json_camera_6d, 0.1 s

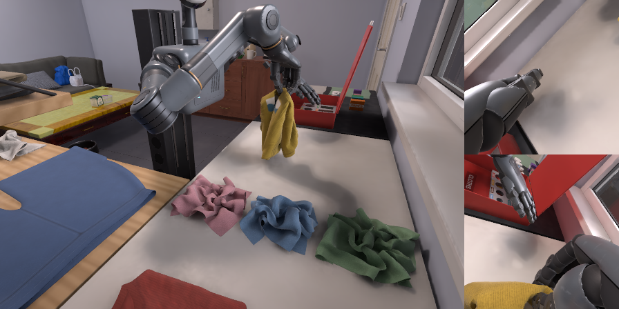R 154 -200 792, 0 88 47, 83 -26 49, 0, tips 16 44 121, 25 58 125, 6 58 124, -13 52 121. L 259 -222 1078, -1 88 47, -78 -30 55, 28, tips 58 -103 74, 33 -143 97, 6 -153 102, -22 -144 97. Base. Camera 1199, 0 -88 -47
{"right": {"position": [0.154, -0.200, 0.792], "rotation": [-0.555, -0.391, 0.734, 0.832, -0.260, 0.490], "gripper": 0.000, "thumb": [0.016, 0.044, 0.121], "index": [0.025, 0.058, 0.125], "middle": [0.006, 0.058, 0.124], "ring": [-0.013, 0.052, 0.121]}, "left": {"position": [0.259, -0.222, 1.078], "rotation": [-0.625, 0.362, -0.691, -0.780, -0.303, 0.547], "gripper": 0.028, "thumb": [0.058, -0.103, 0.074], "index": [0.033, -0.143, 0.097], "middle": [0.006, -0.153, 0.102], "ring": [-0.022, -0.144, 0.097]}, "base": [0.000, 0.000, 0.000]}

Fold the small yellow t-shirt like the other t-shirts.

{"right": {"position": [0.140, -0.194, 0.788], "rotation": [-0.473, -0.419, 0.776, 0.881, -0.220, 0.418], "gripper": 0.000, "thumb": [0.021, 0.071, 0.106], "index": [0.023, 0.037, 0.115], "middle": [0.006, 0.048, 0.119], "ring": [-0.013, 0.052, 0.121]}, "left": {"position": [0.259, -0.222, 1.078], "rotation": [-0.625, 0.363, -0.691, -0.780, -0.303, 0.547], "gripper": 0.028, "thumb": [0.058, -0.103, 0.074], "index": [0.033, -0.143, 0.097], "middle": [0.006, -0.153, 0.102], "ring": [-0.022, -0.144, 0.097]}, "base": [0.000, 0.000, 0.000]}
